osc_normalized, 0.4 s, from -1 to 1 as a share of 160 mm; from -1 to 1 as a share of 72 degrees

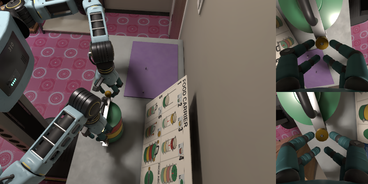R 445 -174 197, 0 0 -100, 95 -32 0, 29, tips 19 -23 131, 19 23 131, -19 12 128, -19 -11 128. L 457 21 197, 0 0 -100, -95 32 0, 29, tips 19 23 131, 19 -23 131, -19 -11 127, -19 10 127. Base. Camera 617 -453 916, -5 55 -83, 100 9 0

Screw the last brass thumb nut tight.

[0.089, 0.023, 0.004, 0.001, -0.005, 0.632, 0.47, 0.000, 0.005, 0.007, 0.000, 0.000, 0.000, 0.000, 0.060, 0.020, 0.000, -0.061, 0.020, -0.086, -0.028, 0.003, 0.003, -0.002, 0.625, 0.47, 0.000, 0.000, 0.000, 0.000, 0.000, 0.000, 0.000, -0.061, 0.021, 0.000, 0.068, 0.021, 0.000, 0.000, 0.000]
